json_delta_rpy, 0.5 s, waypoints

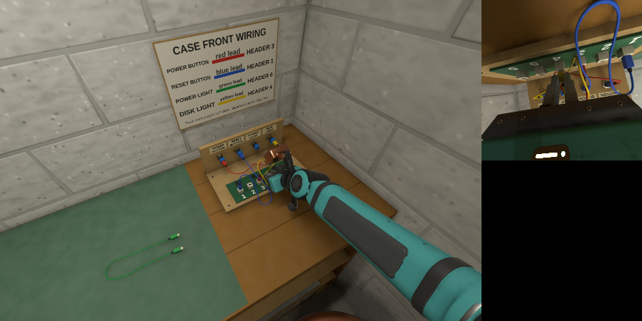R 657 106 59, 78 22 -59, -28 96 0, 11. Camera 161 283 658, 70 -10 -71, -19 -98 -5

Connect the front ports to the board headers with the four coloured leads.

{"arm": {"position": {"x": 0.2, "y": -0.1, "z": -3.7}, "rotation": {"roll": -0.1, "pitch": 0.7, "yaw": 0.0}, "grip": 0.00}}
